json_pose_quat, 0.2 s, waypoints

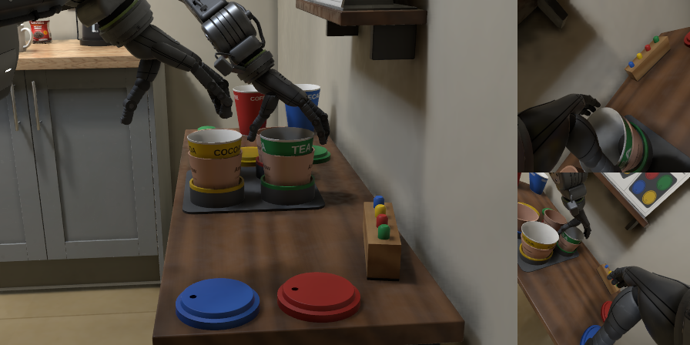R 429 -300 202, 0 0 -100, 97 26 0, 81, tips 13 -21 98, 18 99 98, 3 99 100, -10 99 97, -24 97 79. L 597 -71 106, 0 1 -100, -97 26 0, 81, tips 13 20 98, 18 -99 98, 3 -99 100, -11 -99 97, -24 -97 79. Base. Camera 472 -1075 370, 7 95 -30, 100 -8 -1
{"right": {"position": [0.429, -0.300, 0.202], "rotation": [0.001, -0.609, -0.793, -0.002], "gripper": 0.081, "thumb": [0.013, -0.021, 0.098], "index": [0.018, 0.099, 0.098], "middle": [0.003, 0.099, 0.100], "ring": [-0.010, 0.099, 0.097], "little": [-0.024, 0.097, 0.079]}, "left": {"position": [0.597, -0.071, 0.106], "rotation": [0.002, -0.608, 0.794, 0.004], "gripper": 0.081, "thumb": [0.013, 0.020, 0.098], "index": [0.018, -0.099, 0.098], "middle": [0.003, -0.099, 0.100], "ring": [-0.011, -0.099, 0.097], "little": [-0.024, -0.097, 0.079]}, "base": [0.000, 0.000, 0.000]}

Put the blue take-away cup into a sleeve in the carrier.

{"right": {"position": [0.430, -0.300, 0.202], "ring": [-0.011, 0.098, 0.097]}, "left": {"position": [0.597, -0.071, 0.116], "rotation": [0.001, -0.608, 0.794, 0.002]}}
